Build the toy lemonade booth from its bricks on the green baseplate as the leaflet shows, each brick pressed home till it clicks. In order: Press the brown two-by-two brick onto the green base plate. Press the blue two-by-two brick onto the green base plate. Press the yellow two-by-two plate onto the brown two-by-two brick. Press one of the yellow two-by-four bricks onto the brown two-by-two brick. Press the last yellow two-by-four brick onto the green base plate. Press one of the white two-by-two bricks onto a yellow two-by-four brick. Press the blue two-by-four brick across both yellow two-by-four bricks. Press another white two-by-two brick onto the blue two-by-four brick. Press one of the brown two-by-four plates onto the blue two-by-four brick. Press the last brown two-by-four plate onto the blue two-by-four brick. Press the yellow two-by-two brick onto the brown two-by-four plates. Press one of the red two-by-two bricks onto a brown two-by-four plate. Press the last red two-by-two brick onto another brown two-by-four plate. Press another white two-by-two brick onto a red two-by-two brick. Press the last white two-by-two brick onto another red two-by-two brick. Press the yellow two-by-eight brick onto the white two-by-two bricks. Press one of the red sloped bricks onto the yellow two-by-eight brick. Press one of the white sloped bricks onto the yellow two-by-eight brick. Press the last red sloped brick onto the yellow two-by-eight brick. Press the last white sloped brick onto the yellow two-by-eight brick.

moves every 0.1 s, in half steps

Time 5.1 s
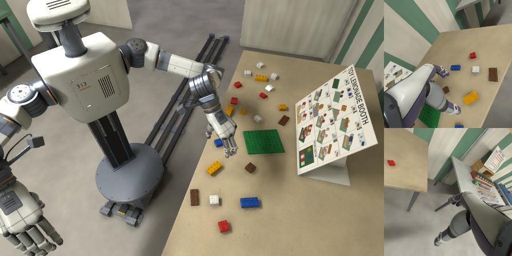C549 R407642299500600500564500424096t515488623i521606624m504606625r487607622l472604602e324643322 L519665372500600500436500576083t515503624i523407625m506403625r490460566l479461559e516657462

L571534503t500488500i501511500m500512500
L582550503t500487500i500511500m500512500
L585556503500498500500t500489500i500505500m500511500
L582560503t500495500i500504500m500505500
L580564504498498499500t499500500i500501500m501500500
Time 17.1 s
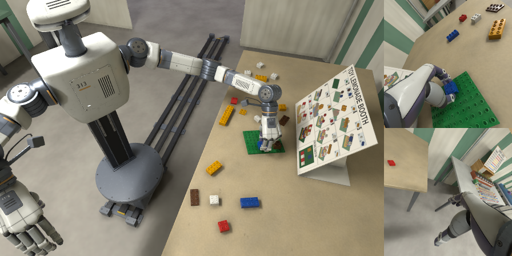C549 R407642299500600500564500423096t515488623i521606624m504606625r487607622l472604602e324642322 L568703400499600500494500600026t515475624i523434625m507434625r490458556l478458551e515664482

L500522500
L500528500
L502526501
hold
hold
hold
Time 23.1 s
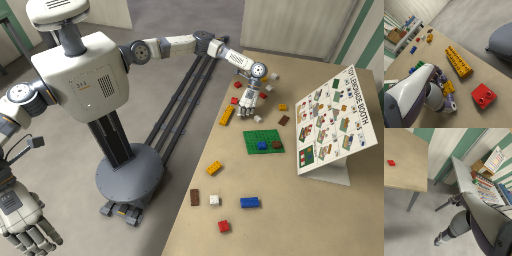C549 R407642299500600500564500423096t515488623i521606624m504606625r487607622l472604602e324642322 L556711454500600499548501588021t517478606i517428607m506457574r490460566l478461559e506651519

Lt500499500
Lt500499500i500505500
Lt501497500i501505500
Lt500498500i500500501
L499498502t500496499i500504499m500500499r500500499
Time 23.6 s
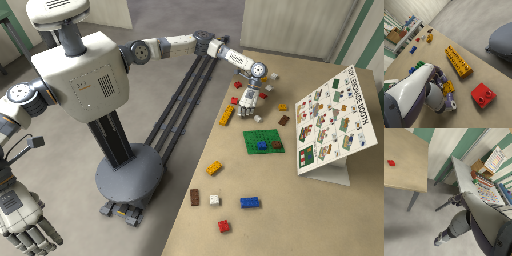C549 R407642299500600500564500423096t515488623i521606624m504606625r487607622l472604602e324642322 L556711454500600499548501588016t517476606i517432608m506457574r490460566l478461559e506651520

L500490500t500491497i501509496m501500497r500500497l501499498
L502476497500498500500t501487495i502513494
L507464488500496500500m500500497r500500497l501500497
L519462465502490501500t502485495i503515494m500500497r500500497l500500498
L532468440501482503500m500500497r500500497l500500498
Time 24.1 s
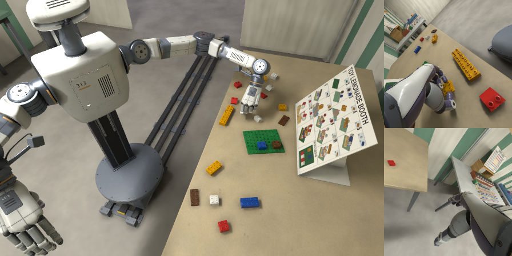C549 R407641299500600500564500423096t515488623i521606624m504606625r487607622l472604602e324642322 L558704450499600500544500590015t517475607i518433608m506457569r491460561l479460556e506651518

L544476417502476504500t501485494m500500497r500500497l500500498
L550484406503474502500i502514493m500500497r500500497l500499498
L551488402502472501500
L551488402502472501500m500500497r499499498l500499498
L552488400502472501500
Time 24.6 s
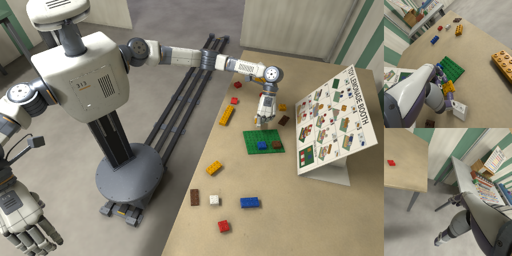C549 R407642299500600500564500423096t515488623i521606624m504606625r487607622l472604602e324642322 L570700427496600501522500597015t517475607i518433608m506457565r490460557l478459552e513659496

L554490400502472501500
L554492400502470501500m500499499r500498499l500499499
L552494403501472503500
L545498415502476501500
L536506433500480500500
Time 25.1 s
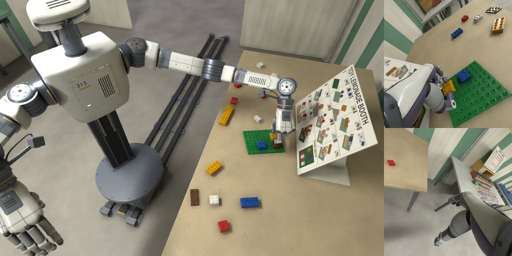C549 R407642299500600500564500423096t515488623i521606624m504606625r487607622l472604602e324642322 L582699404493600501500499600016t517475607i518433608m506456563r490458556l478458551e517654467

L524514461501488498500
L512520484
L504514498501498498500
hold
hold
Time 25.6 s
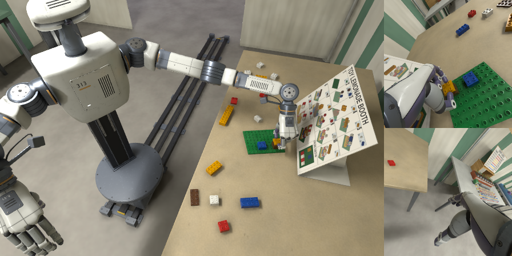C549 R407642299500600500564500424096t515488623i521606624m504606625r487607622l472604602e324642322 L584701400493600501496499600016t517475607i518433608m506456563r490458556l478458551e516651458

hold
hold
L502504501
L503506502
L503508502
L502508501
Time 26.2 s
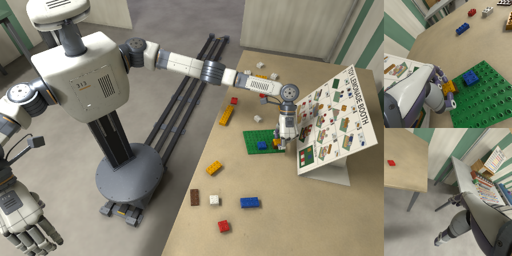C549 R407642299500600500564500423096t515488623i521606624m504606625r487607622l472604602e324642322 L585703401493600501496499600016t517475607i518433608m506456563r490458556l478458551e516650457

L500506500
L500506500
L500510500
L500516500
L500522500
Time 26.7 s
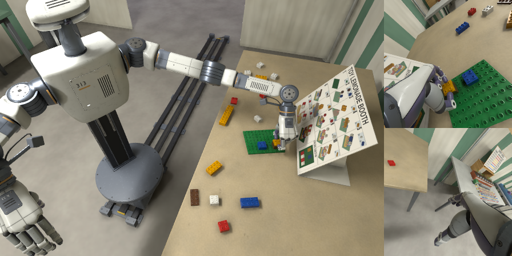C549 R407641299500600500564500424096t515488623i521606624m504606625r487607622l472604602e324642322 L585704401494600500496499600016t517475607i518433608m506456563r490458556l478458551e516650456

L500528500
L500524500
hold
hold
L500512500500500500500t500489496i501511496r500499500
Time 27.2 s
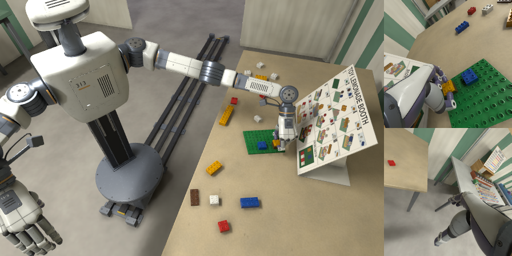C549 R406641299500600500564500424096t515488623i521606624m504606625r487607622l472604602e324642322 L585705401494600500496499600016t517475607i518433607m506456563r490458556l478458551e516650455

L500504500t500496499i500504499r500499500
L501500498t500501500i500499500r500501500
L501496498t500504500i500497500r500501500
L500488500t499506500i500495500
L499476502t498508500i499491500m500501505r500501504l501502502
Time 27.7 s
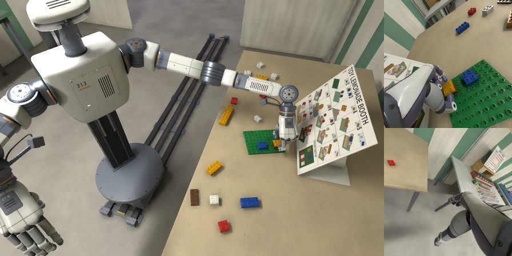C549 R407642299500600500564500423096t515488623i521606624m504606625r487607622l472604602e324642322 L585703401494600500496499600023t517480607i517429608m506456564r490458556l478458551e516651457

L499462502t499504500i499494500m500501507l500501502
L500454500m500501507r500501507l500502505
L501456498m500500505l500500504
L500464500m500500504r500500504l500500502
L500478500l500500502
